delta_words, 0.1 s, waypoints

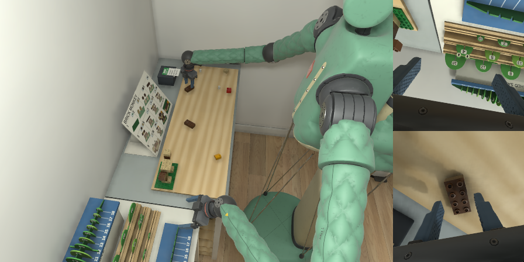R -59 1292 1494, 0 100 0, 69 0 -72, 48. L -55 1161 526, -74 64 18, -24 0 -97, 110. Base. Camera 2112, -1 77 64, 100 1 0

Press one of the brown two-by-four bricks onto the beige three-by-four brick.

R right 0 cw 1 L right 0 tipleft 1 B500501500
